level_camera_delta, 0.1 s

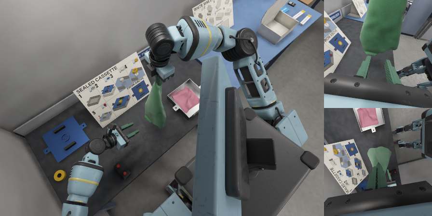R 0 595 397, 0 100 0, 61 0 -79, 2. L -123 850 284, 68 47 57, 64 1 -77, 38. Base. Camera 1089, 2 91 42, 100 -2 0

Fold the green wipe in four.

R499500501500533500498 L509502495506493496499 B500500500
